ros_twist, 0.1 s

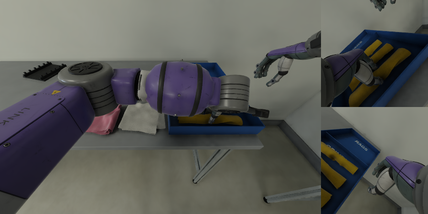R 564 -389 1004, 0 0 -100, 99 13 0, 40, tips 15 19 124, 21 74 125, 4 74 125, -12 74 121. L 480 -193 890, 4 0 -100, -96 29 -4, 23, tips 22 -19 126, 23 -58 127, 9 -56 127, -12 -50 121. Base. Head 0 46. Camera 188 0 1239, 70 0 -72, 0 -100 0

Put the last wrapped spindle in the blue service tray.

right_twist: {linear: {x: 0.000, y: 0.000, z: 0.000}, angular: {x: 0.00, y: 0.00, z: 0.00}}
right_gripper: {position: 0.040}
right_thumb: {thumb_x: 0.000, thumb_y: 0.000, thumb_z: 0.000}
right_index: {index_x: 0.000, index_y: 0.000, index_z: 0.000}
right_middle: {middle_x: 0.000, middle_y: 0.000, middle_z: 0.000}
right_ring: {ring_x: 0.000, ring_y: 0.000, ring_z: 0.000}
left_twist: {linear: {x: 0.000, y: 0.000, z: 0.000}, angular: {x: 0.00, y: 0.00, z: 0.00}}
left_gripper: {position: 0.007}
left_thumb: {thumb_x: 0.000, thumb_y: 0.000, thumb_z: 0.000}
left_index: {index_x: 0.000, index_y: 0.000, index_z: 0.000}
left_middle: {middle_x: 0.000, middle_y: 0.000, middle_z: 0.000}
left_ring: {ring_x: 0.000, ring_y: 0.000, ring_z: 0.000}
cmd_vel: {linear: {x: 0.000, y: 0.000}, angular: {z: 0.00}}
head: {pan: 0.00, tilt: 0.00}
